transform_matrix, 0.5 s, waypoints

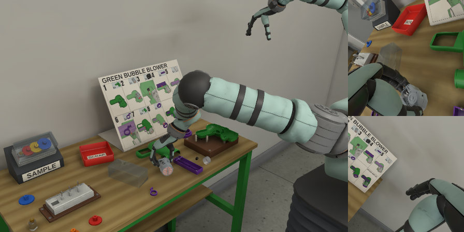R 553 -70 430, 0 0 -100, 100 0 0, 81, tips 13 -10 103, 18 89 104, 3 90 105. L 537 371 40, -4 -12 -99, -41 -90 12, 33, tips 13 -16 104, 17 -62 105, 3 -62 106. Base. Camera -264 932 674, 72 -54 -43, -59 -81 2
right matrix: -0.001 1.000 0.001 0.553 1.000 0.001 -0.001 -0.070 -0.001 0.001 -1.000 0.430; gripper: 0.081; thumb: 0.013 -0.010 0.103; index: 0.018 0.089 0.104; middle: 0.003 0.090 0.105
left matrix: 0.912 -0.409 -0.043 0.537 -0.411 -0.904 -0.116 0.371 0.009 0.123 -0.992 0.040; gripper: 0.033; thumb: 0.013 -0.016 0.104; index: 0.017 -0.062 0.105; middle: 0.003 -0.062 0.106
base: 0.000 0.000 0.000

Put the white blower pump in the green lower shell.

right matrix: -0.001 1.000 -0.002 0.553 1.000 0.001 -0.002 -0.071 -0.002 -0.002 -1.000 0.430
left matrix: 0.908 -0.417 -0.043 0.538 -0.420 -0.900 -0.119 0.350 0.011 0.126 -0.992 0.110; gripper: 0.019; thumb: 0.016 -0.046 0.095; index: 0.017 -0.043 0.100; middle: 0.004 -0.051 0.102
